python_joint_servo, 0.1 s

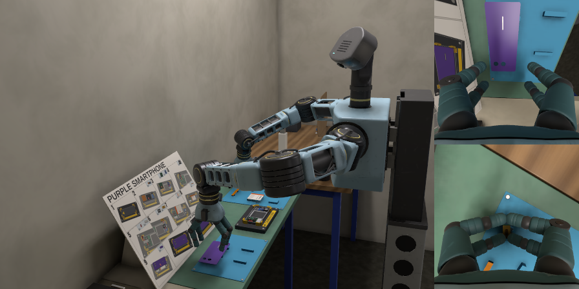R joints 83 43 -104 84 -110 76 20, 549 -287 813, 14 -26 -96, -89 -47 0, 0, tips 19 -7 108, 19 7 108, -19 9 110, -19 -9 109. L joints 106 74 -120 111 -91 75 -142, 427 342 874, 0 0 -100, -100 -4 0, 63, tips 19 40 131, 19 -40 131, -19 -40 131, -19 40 131. Torso joints 671. Base. Camera -43 1345 1512, 38 -88 -29, -92 -39 -4
right.servo_j([1.452, 0.751, -1.819, 1.474, -1.928, 1.324, 0.347])
right.gripper.move(0.000)
right.move_thumb(0.019, -0.007, 0.108)
right.move_index(0.019, 0.007, 0.108)
right.move_middle(-0.019, 0.009, 0.110)
right.move_ring(-0.019, -0.009, 0.109)
left.servo_j([1.851, 1.289, -2.089, 1.940, -1.591, 1.305, -2.472])
left.gripper.move(0.063)
left.move_thumb(0.019, 0.040, 0.131)
left.move_index(0.019, -0.040, 0.131)
left.move_middle(-0.019, -0.040, 0.131)
left.move_ring(-0.019, 0.040, 0.131)
torso.move(0.671)
base.move(0.000, 0.000, 0.000)

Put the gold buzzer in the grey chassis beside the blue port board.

right.servo_j([1.474, 0.762, -1.808, 1.528, -1.923, 1.360, 0.394])
right.move_index(0.019, 0.006, 0.107)
right.move_middle(-0.019, 0.006, 0.107)
right.move_ring(-0.019, -0.007, 0.107)
left.gripper.move(0.064)
left.move_index(0.019, -0.039, 0.131)
left.move_middle(-0.019, -0.039, 0.131)
left.move_ring(-0.019, 0.039, 0.131)
